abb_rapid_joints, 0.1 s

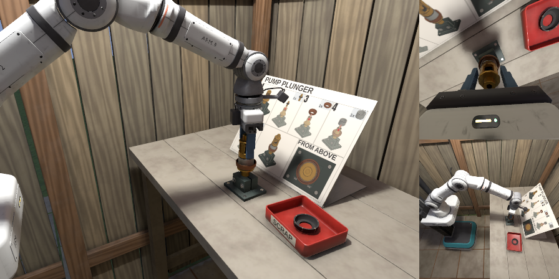R joints 4 48 69 0 62 -165, 729 -52 128, 0 0 -100, -33 -94 0, 51. Torso joints 502. Camera 304 -634 463, 43 81 -39, 88 -47 -1
MoveAbsJ [4.4,48.4,69.0,-0.2,62.5,-165.0], vmax, fine, tool0;
g_MoveTo 51.0;
Set_torso [501.5];

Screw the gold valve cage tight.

MoveAbsJ [4.4,48.5,69.0,-0.1,62.5,-167.3], vmax, fine, tool0;
